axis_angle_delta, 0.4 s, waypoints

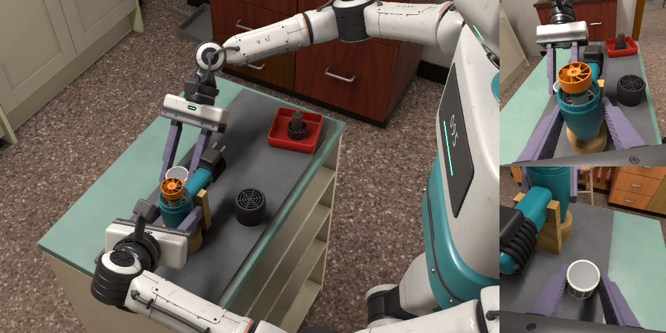R 597 -177 821, 21 69 -69, 96 -29 0, 47. L 562 -54 885, -10 -85 -52, -99 12 0, 59. Base. Camera 333 553 1721, 10 -65 -75, -99 -12 -3

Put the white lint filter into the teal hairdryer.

right position: 0.1 0.0 0.8; rotation: -0.83 0.56 -0.07 0.2; gripper: 4.6
left position: 0.0 0.0 -0.1; rotation: 0.41 0.91 -0.08 0.4; gripper: 4.9
base: 0.0 0.0 0.0
